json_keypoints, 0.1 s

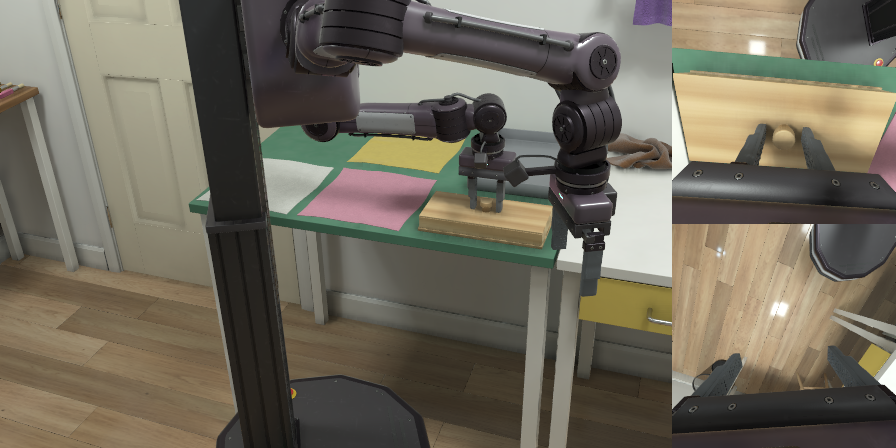R 385 -478 262, 0 0 -100, 0 100 0, 110. L 406 92 54, 0 1 -100, -88 47 0, 45. Base. Camera 32 -1375 862, 3 87 -49, 99 -7 -7
{"right": {"points": [385.1, -477.9, 382.2, 384.8, -542.7, 262.1, 384.9, -412.7, 262.2]}, "left": {"points": [406.1, 91.1, 173.9, 377.6, 107.0, 53.9, 434.9, 76.6, 53.9]}, "base": [0.0, 0.0, 0.000]}

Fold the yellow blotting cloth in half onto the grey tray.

{"right": {"points": [380.0, -474.0, 370.0, 379.9, -538.9, 250.0, 380.0, -408.9, 250.1]}, "left": {"points": [406.3, 90.8, 182.4, 377.7, 106.8, 62.5, 435.0, 76.3, 62.3]}, "base": [-0.1, 0.0, 0.000]}
